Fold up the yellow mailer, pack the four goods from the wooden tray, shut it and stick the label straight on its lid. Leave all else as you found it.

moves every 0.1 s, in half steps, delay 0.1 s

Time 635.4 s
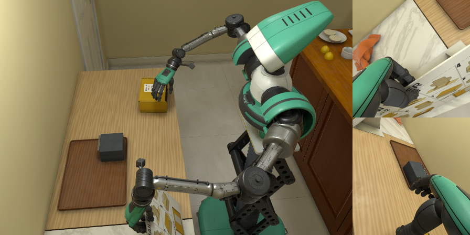C541 R482762594491599489439486422083t515498624i521596626m504596626r487596622l473593608e572697655 L473747408547588508587452513000t515461624i521447625m504447625r488447621l472448610e554708412

Ll501503499
hold
hold
L500496500
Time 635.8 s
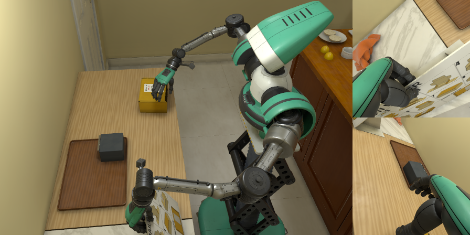C541 R482762594491599489439486422083t515498624i521596626m504596626r487596622l473593608e572697655 L473747408547588508587452513000t516460624i523448625m504448625r488448621l473449609e554708412

hold
hold
hold
L500492502498502498500
L502488502498504496500
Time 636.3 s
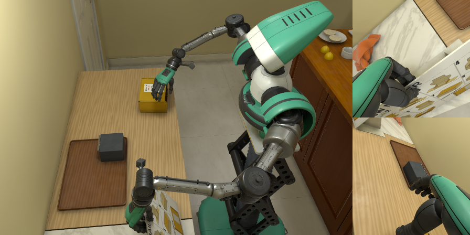C541 R482762594491599489439486422083t515498624i521596626m504596626r487596622l473593608e572697655 L473747408547588508587452513000t516460624i523447625m504448625r488448621l473449609e554708412

L502486502500504496500
L504486500500504496500
L504484500501504494500t502472487i497515493r500502499l502501499
L504486500501504494500
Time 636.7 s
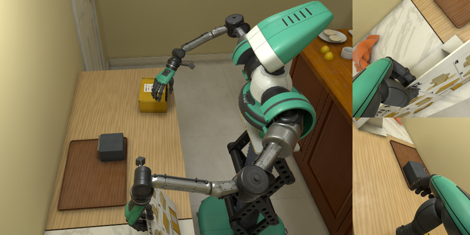C541 R482762594491599489439486422083t515498624i521596626m504596626r487596622l473593608e572697655 L473745408550586506586450510000t516460624i523447625m504448625r488448621l473450609e552707413

L502486502501504494500l499500500
L502486502500504496500
L502488502
hold
